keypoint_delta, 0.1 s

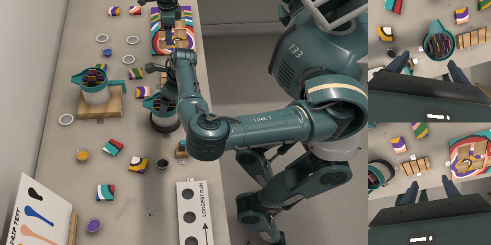R -56 901 1083, 0 100 -1, -5 1 100, 60. L -47 931 803, -20 97 13, 42 -4 91, 98. Base. Camera 1887, 0 79 61, 100 0 0

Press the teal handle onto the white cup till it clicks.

R500500500 L507500480486505455540502520 B500500500
